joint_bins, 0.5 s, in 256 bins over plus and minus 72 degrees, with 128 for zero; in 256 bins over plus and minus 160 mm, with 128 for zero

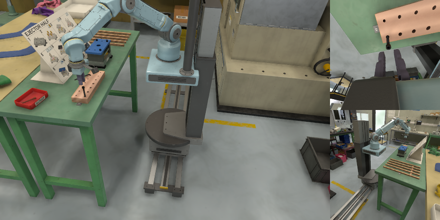R joints -49 51 6 67 -26 74 38, 458 505 942, 0 0 -100, -6 -100 0, 19. Torso joints 514. Base. Camera 17 1475 1597, 2 -78 -63, -100 -7 4

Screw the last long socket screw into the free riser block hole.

126 129 127 133 128 119 134 66 128 128 128 128
